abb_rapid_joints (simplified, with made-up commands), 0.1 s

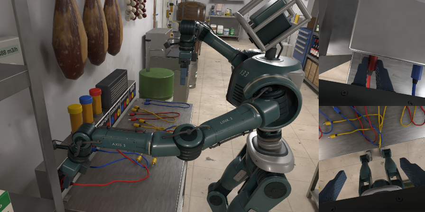R joints 118 19 -85 101 -61 98 -94, 349 -16 321, 0 0 -100, 0 -100 0, 110. L joints 72 37 -60 39 67 -67 -2, 676 426 67, 39 -1 -92, 0 -100 1, 16. Torso joints 439. Base. Camera 274 1002 647, 16 -90 -42, -98 -19 3
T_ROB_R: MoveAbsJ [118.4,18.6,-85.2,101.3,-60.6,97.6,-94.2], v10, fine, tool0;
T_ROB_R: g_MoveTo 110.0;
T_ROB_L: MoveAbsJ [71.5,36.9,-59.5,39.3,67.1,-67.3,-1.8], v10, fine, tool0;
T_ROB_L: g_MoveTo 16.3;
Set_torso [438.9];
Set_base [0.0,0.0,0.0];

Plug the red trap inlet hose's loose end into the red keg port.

T_ROB_R: MoveAbsJ [118.1,18.3,-85.5,100.3,-60.9,97.7,-94.9], v40, fine, tool0;
T_ROB_L: MoveAbsJ [72.8,33.9,-59.3,33.3,66.9,-64.4,-4.5], v300, fine, tool0;
T_ROB_L: g_MoveTo 0.3;
Set_base [-0.1,0.0,0.0];
